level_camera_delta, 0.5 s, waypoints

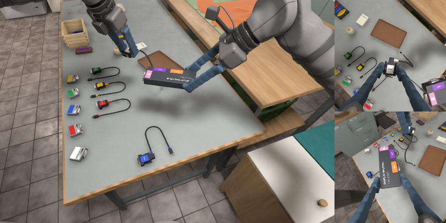R 69 358 405, -62 78 11, 18 0 98, 59. L -133 355 548, 21 93 30, 83 0 -56, 37. Camera 600, 0 79 62, 100 0 0

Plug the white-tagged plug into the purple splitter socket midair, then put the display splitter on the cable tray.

R435491501500515501490 L566491462501471500463
